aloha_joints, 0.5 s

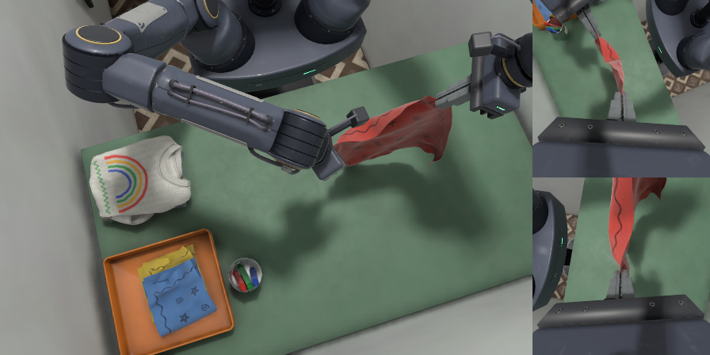R joints 16 44 60 87 -32 75 -55, 453 -16 254, -13 38 -92, 97 25 -3, 2. L joints -28 23 -31 71 11 99 -117, 454 181 366, -16 -34 -93, -89 45 -1, 2. Torso joints 495. Base. Camera 653 -196 984, -24 7 -97, 29 96 0
[-0.482, 0.395, -0.535, 1.238, 0.195, 1.719, -2.035, 0.02, 0.279, 0.772, 1.055, 1.516, -0.564, 1.314, -0.964, 0.02, 0.495, 0.000, 0.000, 0.000]

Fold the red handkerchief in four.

[-0.422, 0.343, -0.562, 1.369, 0.305, 1.606, -1.952, 0.03, 0.055, 0.688, 0.919, 1.444, -0.677, 1.519, -0.761, 0.03, 0.495, 0.000, 0.000, 0.000]
